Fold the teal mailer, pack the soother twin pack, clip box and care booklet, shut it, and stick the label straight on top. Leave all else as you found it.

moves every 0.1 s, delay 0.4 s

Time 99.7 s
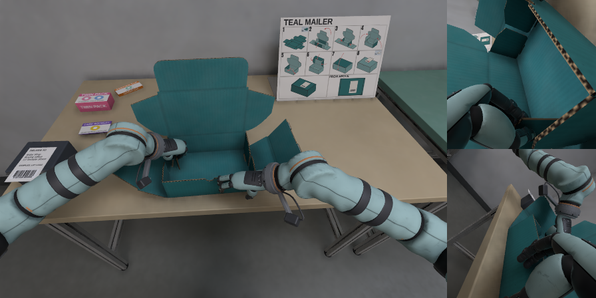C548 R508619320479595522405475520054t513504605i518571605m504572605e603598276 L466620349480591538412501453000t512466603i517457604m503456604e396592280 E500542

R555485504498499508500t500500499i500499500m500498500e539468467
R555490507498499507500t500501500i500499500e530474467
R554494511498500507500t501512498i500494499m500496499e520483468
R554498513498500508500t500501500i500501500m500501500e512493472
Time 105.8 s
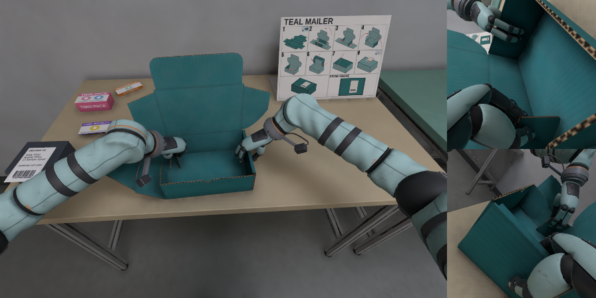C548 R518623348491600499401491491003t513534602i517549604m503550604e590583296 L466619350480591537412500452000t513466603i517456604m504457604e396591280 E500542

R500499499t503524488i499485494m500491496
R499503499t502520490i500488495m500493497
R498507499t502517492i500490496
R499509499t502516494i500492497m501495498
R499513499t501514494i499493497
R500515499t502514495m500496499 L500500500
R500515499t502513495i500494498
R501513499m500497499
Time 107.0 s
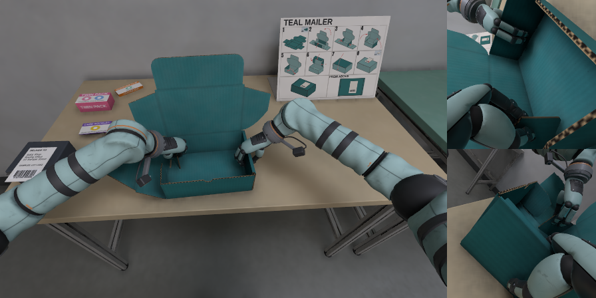C548 R518626348491600499401491491004t512532603i517549603m504549604e589585296 L465619350480591537412500452000t513466603i517456604m504457604e396591281 E500542

hold
R501506499t501510497i500497499m500498500
R500499499t500503499i500499500m500499500
R500485499499500504500t500499500i500501500m500501500
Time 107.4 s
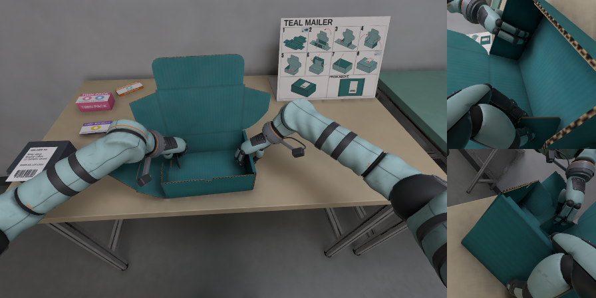C548 R518627349492600499401492491005t512531603i517548604m504549604e589585297 L466619351480591537412500452000t513466603i517457604m504457604e397591281 E500542

R501470499499500508500t500499500i500501500
R502461499500500509500t500499500i500502500m500502500
R503461498500500508500t500498500i500502500m500502500
R510467499499500508500t500494500i500506500m500506500
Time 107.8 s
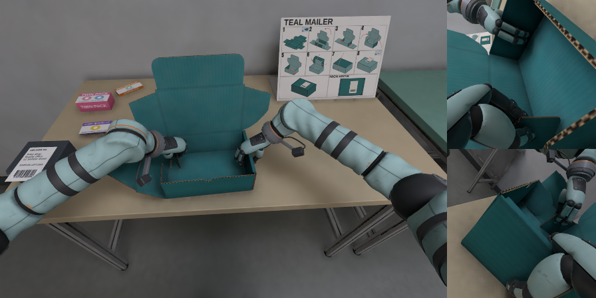C548 R518627348493600499401492491006t512531603i517548604m504549604e589584297 L466619350480591537412500452000t513466603i517456604m504457604e396591281 E500542

R516476499499500507500t501491501i500508501m500508501
R512492499499499505500i500508501m500507501
R505506499t500495501
R500511499500500500500t500497500m500502500
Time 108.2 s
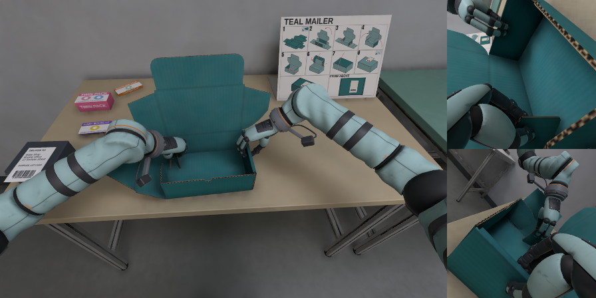C548 R518612348481598499402481491010t512528604i517551604m504551604e593581296 L466619350480591537412500452000t513466603i517456604m504457604e396591280 E500542

R499510499i501501500
R500510499m500501500
R501512499m499502501
R501512500m499501502
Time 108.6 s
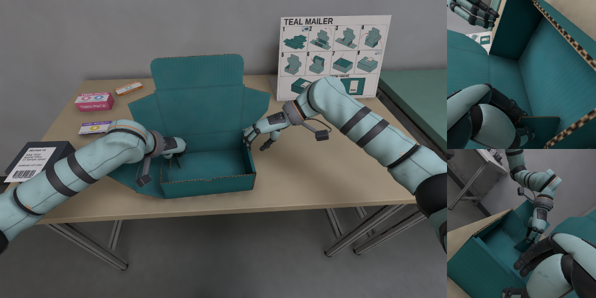C548 R523608348474596497404474490027t513520604i517559605m504559605e596580294 L465619350480591537412500452000t513466603i517456604m504457604e396591280 E500542

Rm500501503
Rm500501504
hold
Rt500495500i500504500m499505505 Lt504479490i499515493m500506497
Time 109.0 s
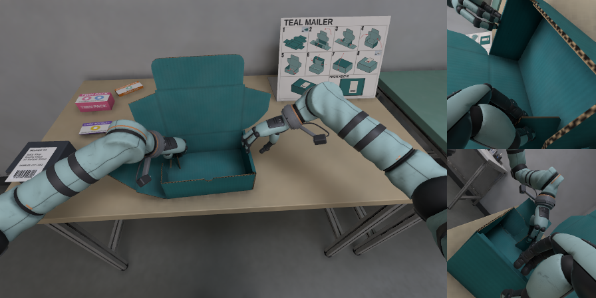C548 R523610348473596498404473490030t513519604i518561605m504561603e596582294 L466619350480591537412500452000t513466603i517456604m504457604e396591281 E500542

Rt500490500i500511500m499513505 Lt501493498i500505498m500502499
Rt500485500i499519500m499521504 Lt500501500i500499500m500499500
Rt500482500i499520499m499527503 Lt501501500m500499500
Rt500482500i500517499m499532501 Lt501501500i500498500m500498500
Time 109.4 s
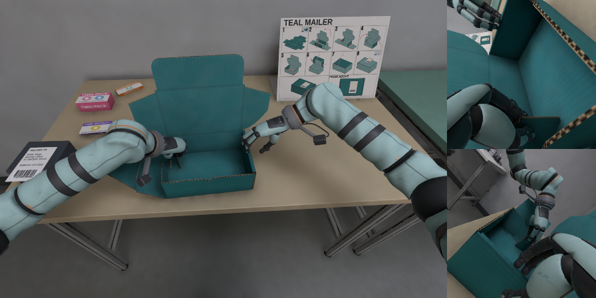C548 R523610349472596498404472490030t513518604i518561605m504561603e596582294 L466619350480591537412500452000t513466603i517456604m504457604e396591281 E500542

Rt500485499 Lt501502500i500498500m500497500
Ri501505500m501505499 Lt500505500i500494500m500492500
Rm501497500 Lt500512500i500488500m500487500
Lt500512500i500488500m500487500
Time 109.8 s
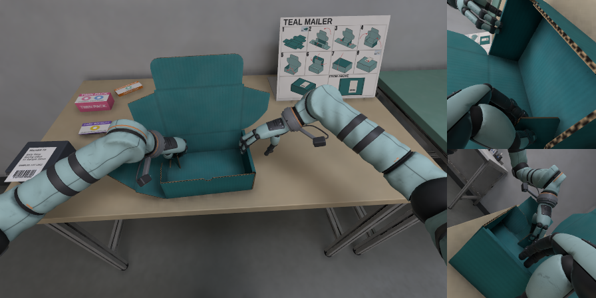C548 R523613348473596498404473491068t512501605i517581605m503582607e595583293 L465619350480591537412500452001t512469604i517455605m503456605e396591281 E500542

Li500491501m500491501
hold
R500499499i500502499
hold
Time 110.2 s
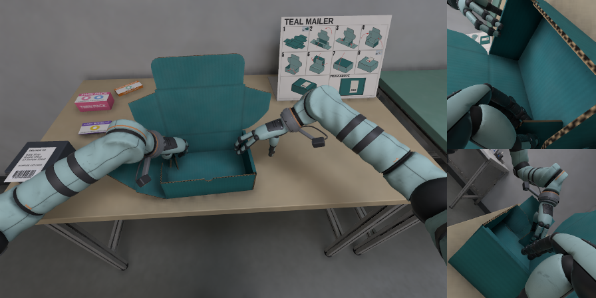C548 R523613348474597498404474490081t512490603i518588605m504591605e595583293 L466619350480591537412500452017t513476604i517446605m503446605e396591280 E500542

Lt500500501
hold
hold
L499496499
L492479496
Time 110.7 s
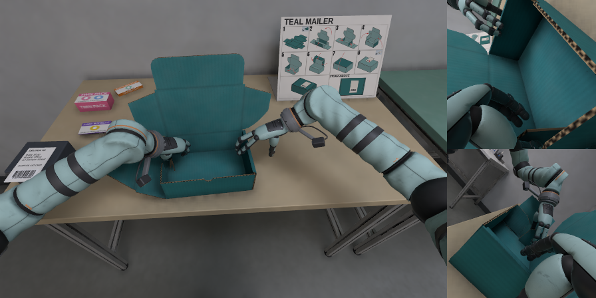C548 R523613347474597498404474490081t512490603i518586605m504590605e595583293 L466619350480591537412500452030t513483604i518440606m503440605e396591280 E500542

L485462493
L481455492
R500498498 L479455492500500499500
R499494499 L476459492499501494500
R497488499500501499500 L472464491498503489500
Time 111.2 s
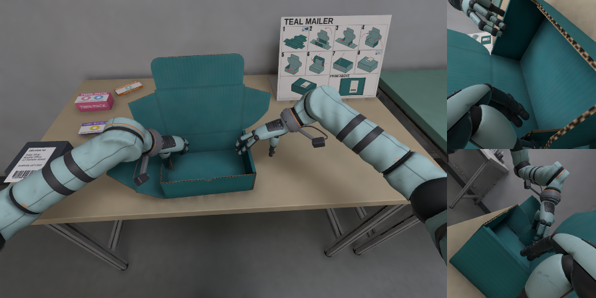C548 R523613347474597497404474491081t512490603i518586605m504590605e595583293 L464615349480591537412500452030t513482605i518440606m503440605e394589280 E500542

R488478496499507497500 L466471491497504486500e475488471
R477472493499513494500 L461479490497504484500e478495466
R467477493499516492500 L458486490498504484500e481500463
R461487496499516492500 L456492491498504484500e486505465
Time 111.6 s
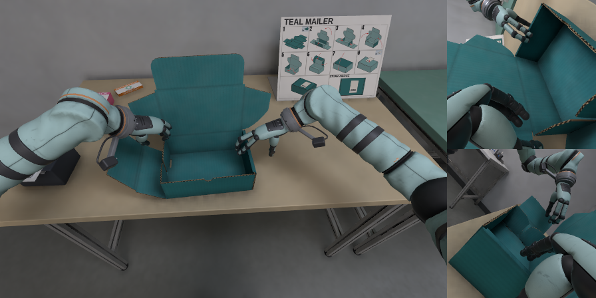C548 R522612347474597497404474491081t512490603i518586605m504590605e595582293 L455597346484591537412504453030t513482605i517440606m503439605e385576278 E500542

R461502498499516492500 L456498492497504484500e492511471
R465516499499517492500 L456503492497504484500
R477528500499517493500 L459510492498504484500
R489537499499515493500 L465518491498504484500
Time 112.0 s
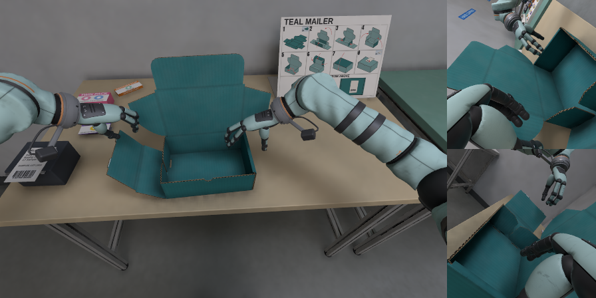C548 R513603346483598500402483507081t512490603i518586605m504590605e595576296 L440587342507594534412522458030t513482605i517440606m503439605e375573263 E500542

R496545498500510495500 L480529491497504484500
R498546498500505498500 L494534492498504485500
R500532499500502499500 L500523495499502491500
R501516499 L501508498
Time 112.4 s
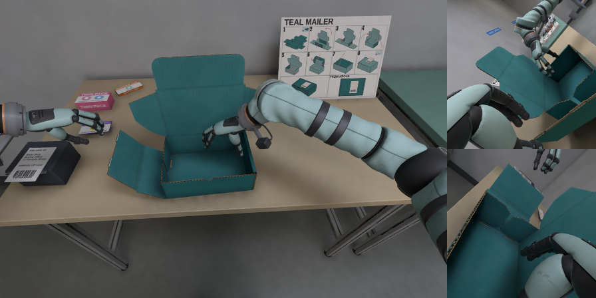C548 R500609346495600500405495532081t512490603i518586605m504590605e586574302 L422589339532590530418542462030t513482605i517440606m503439605e373579251 E500542

R501509499 L501500499499500500500
R501507498
R501507498
hold
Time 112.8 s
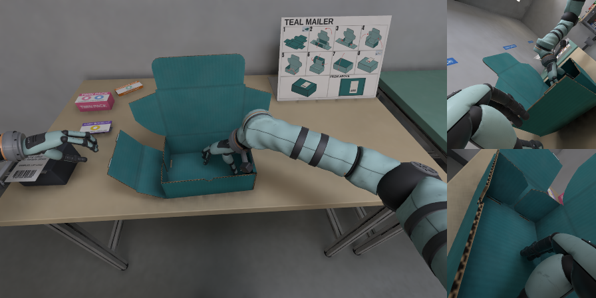C548 R498627346500600499409500541081t512490603i518586605m504590605e582582300 L417601336552582525426558465030t513482605i517440606m503439605e377590247 E500542

Ri500504499m500499502
Rt501500500i500505498
Ri500505498
Ri500502499 L502501499
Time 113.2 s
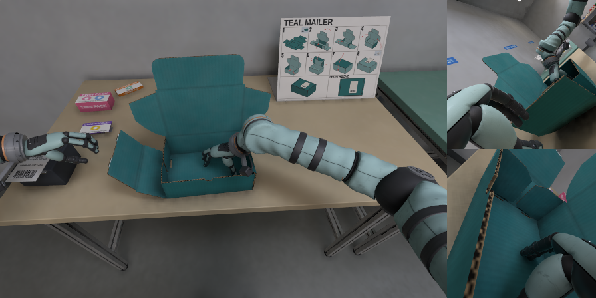C548 R497629346499600501409499542081t512490603i518586605m503590604e582584300 L417601336552582525426557465030t513482605i517440606m503439605e377590249 E500542

Ri500499500m501500502 L507513497502499497500
L514523495504497493500
L525517498504498493500
L533506502503500494500
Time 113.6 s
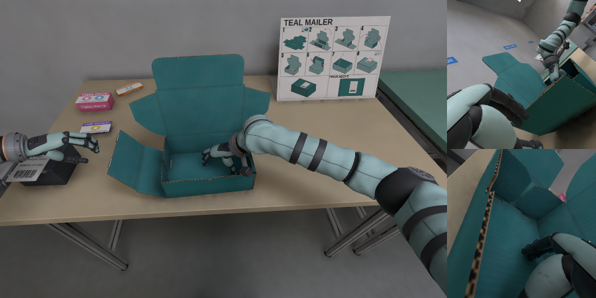C548 R497629346498600501409498542081t513489603i518590604m503590605e582584300 L417601336552582525426557465030t513482605i517440606m503439605e377590249 E500542

L536494505501502496500
Rt501501500 L536486506500505499500
L537489506500509500500
L537496507500511500500
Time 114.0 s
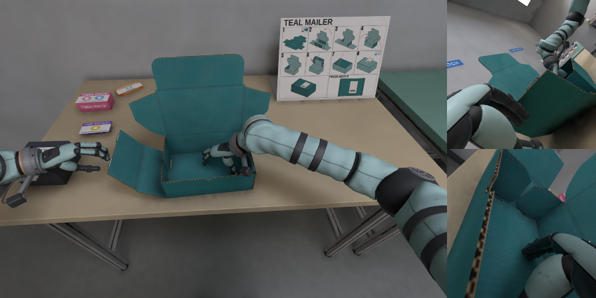C548 R498629347498600502409498542081t513489603i518589604m503590605e582584300 L423608335557577529432564465030t513482605i517440606m503439605e382599246 E500542

L537503508500512500500
L536507507500513500500
L528505505500510502500i500499500
Rt500501500 L519502504500506503500
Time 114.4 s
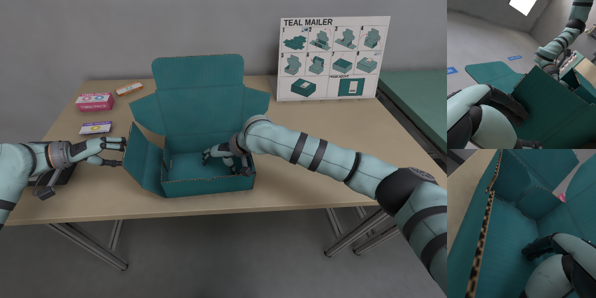C548 R497629347498600502409497542081t513489603i518589604m504590605e582584300 L439605338562575525431567471030t513482605i517440606m503440605e386601252 E500542

L514503503500504502500
Rt500502500 L513505502499504502500
L512509502499504505500i501496500
Rt501502500 L511512503499504510500
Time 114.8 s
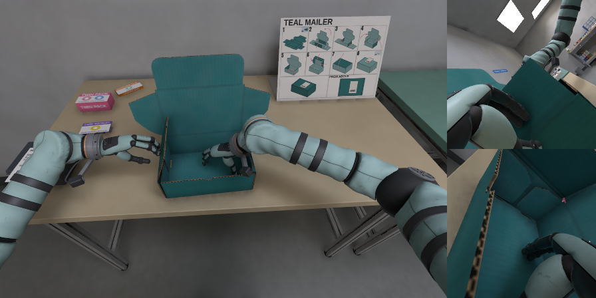C548 R497629346498600502409497542081t513490603i518589604m504590605e582584299 L454607340564575514426566484030t513482605i517440606m503439605e392602264 E500542

Rt501502500 L509513502498503515500
Rt500503500 L506514501497501518500
L504515501497500518500i499501500m501500500
Rm500499501 L504517501498500518500
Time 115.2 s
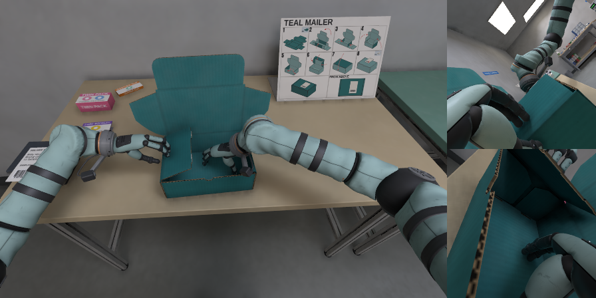C548 R498629347498600502409497542081t513491603i518589604m503589605e582584300 L460610341562578509423562488029t513482605i518441605m503440605e395601269 E500542

L503519500498500518500t500499499
L502518500498500517500t500498499m500502500
L501511501499500511500i500502500
Rm500498501 L500504500t500496500
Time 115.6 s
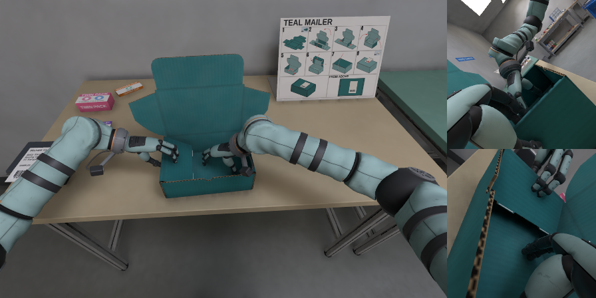C548 R497629347498600501409498542081t513493603i518589604m504590605e582584300 L462616342541591505410541489032t513483605i518438605m503438605e394596274 E500542

Lt500491498i500505499m500503499
Lt501485497i500508499m500504499
Lt501488498
Lt501490498i500505499
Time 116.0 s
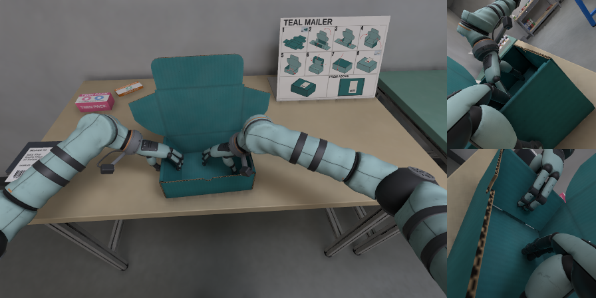C548 R497629346498600501409498542081t513493603i518589604m504590605e582584300 L462623342519598502403519488031t513482604i517438605m504438605e395593279 E500542

Lt501494499i500501500m500501500
Lt500497500i500500499m500499500
L502498501500500500500t500496499i500501500
L501498501500500502500t501485496i500508498m500503499
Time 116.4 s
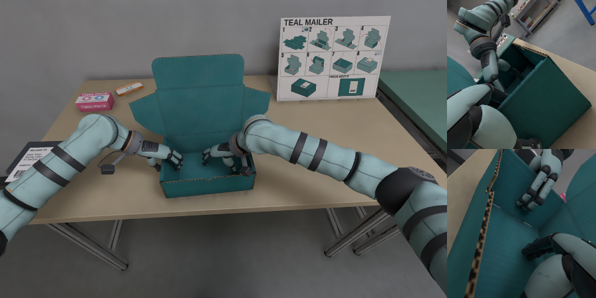C548 R497629346498600501409498542081t513493603i518589604m503590605e582584299 L462624342519598502402519488024t513478604i517442605m504441605e395593278 E500542

L500499502500499505500t503473490i500516495m500508497
Rm501499502 L499498502499499505500t504468486i499520493m500510497
L499498501499500504500m500509497
L499498500500500504500t503469486i499520493m500510497
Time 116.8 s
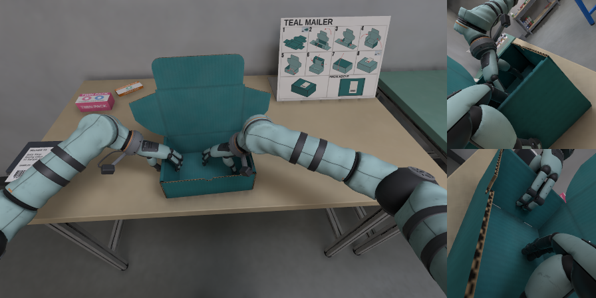C548 R497629346498600501409498542081t513493603i518589604m503590605e582584300 L462624342518598502402518488026t513480604i518441605m504440605e395593278 E500542

L498497500500500503500t503469486m500511497
Rm501498501 L497497500
Li499521492
L497498500
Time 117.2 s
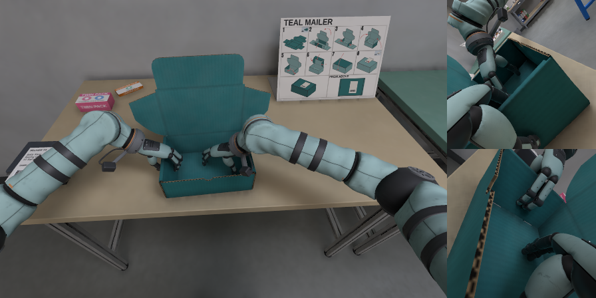C548 R497629346498600501409498542081t513494603i518589604m503590605e582584300 L461624342511599501401511487019t513476603i517444604m504443604e395590280 E500542

hold
Rm500496501
hold
Rm500495501
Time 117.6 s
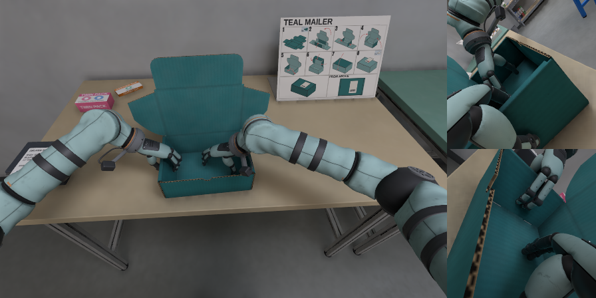C548 R497629346498600501409498542081t514494603i518589604m504591605e582584299 L460624342509600501401509488019t513475604i518444605m503443604e394590280 E500542

Rt499500500m500494502
hold
hold
Rm500493502
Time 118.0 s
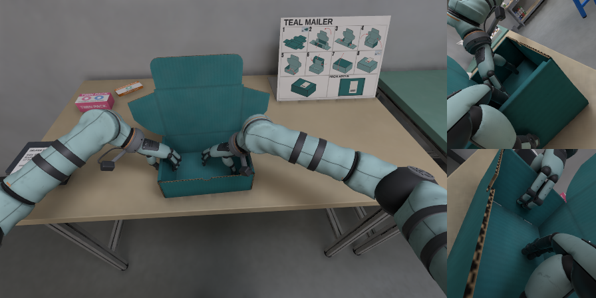C548 R497629346499600501409498542081t514494603i518589604m504592605e582584299 L460624342509600501401509488018t513475604i517444604m503443604e394590280 E500542

hold
Rm500493502
Rm500492502
Lt503469485i500519493m500510497
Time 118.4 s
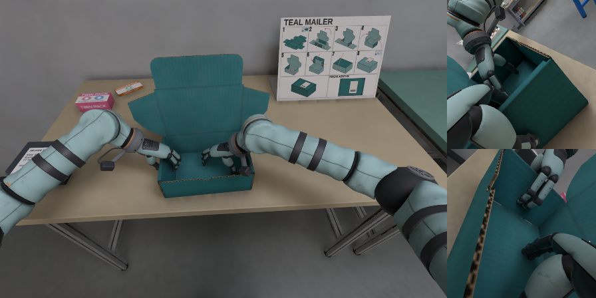C548 R497629346499600501409498542081t514494603i518589604m504592605e582584299 L460624342509600501401509488017t513474604i517445604m503444604e394590280 E500542

hold
Rm500492502 Lt503469484
Lt503472485i500516493m501508497
hold
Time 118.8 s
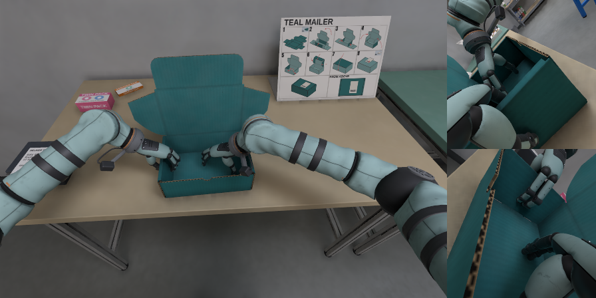C548 R497629346498600501409498542081t513494603i518589604m503591605e582584299 L460624342509600501401509487012t513472603i517449603m504448603e394590280 E500542

hold
hold
L500501500
L499506499t503476488i501513494m500507497
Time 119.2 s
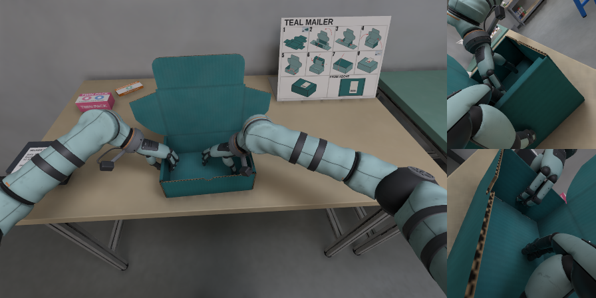C548 R497629346498600501409498542081t513494603i518589604m503590605e582584299 L460624342509600501401509487004t512468603i517452603m503451603e394589280 E500542

L499510499t502480491i501511495m500506497
L499513499t502483493i501509496m500505498
Rm502491502 L499515499m500503499
L499517499t502485494i499508497
